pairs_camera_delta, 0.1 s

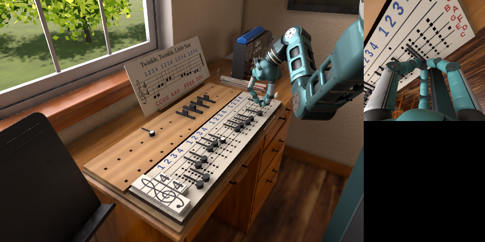R 298 -75 951, 1 85 53, 94 17 -29, 14, tips 0 -16 152, 13 7 151, -14 8 152. Base. Camera 528, -3 -85 -53

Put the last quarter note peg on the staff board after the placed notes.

position x=+10 y=+8 z=+7 rotation rx=+0.0 ry=+0.1 rz=-0.2 grip=-14 thumb thumb_x=+0 thumb_y=+9 thumb_z=-4 index index_x=-12 index_y=-7 index_z=-6 middle middle_x=+12 middle_y=-7 middle_z=-6 | base forward=+0 left=+0 turn_left=+0.0
